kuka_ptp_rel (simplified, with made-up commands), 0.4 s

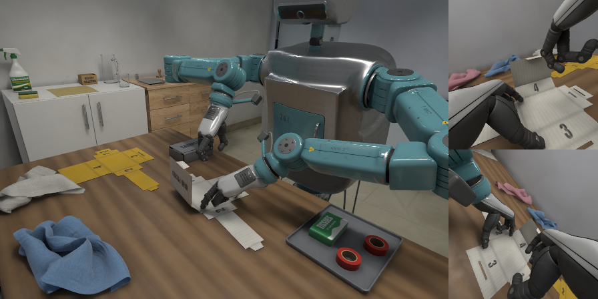R joints 104 26 -86 122 62 -89 78, 462 -32 94, -10 -5 -99, 95 29 -11, 30, tips 16 16 107, 16 79 108, 6 44 74. L joints 92 47 -101 125 29 -48 109, 500 53 16, -2 -54 -84, -100 6 -2, 56, tips 17 2 125, 16 -95 126, 6 -44 73. Torso joints 186. Base. Camera 851 504 408, -57 -72 -40, -79 61 3

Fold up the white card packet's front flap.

R: PTP_REL {A1 -6.25, A2 2.74, A3 -5.52, A4 8.98, A5 -18.45, A6 7.45, A7 0.51}
R: GRIP(30.6)
L: PTP_REL {A1 -10.77, A2 4.26, A3 6.39, A4 -0.87, A5 -20.43, A6 10.04, A7 6.28}
L: GRIP(55.6)
L: SET_thumb({thumb_x 0.2, thumb_y 1.2, thumb_z -0.1})
L: SET_index({index_x 0.1, index_y -1.1, index_z 0.0})
L: SET_middle({middle_x 0.0, middle_y -0.1, middle_z 0.1})
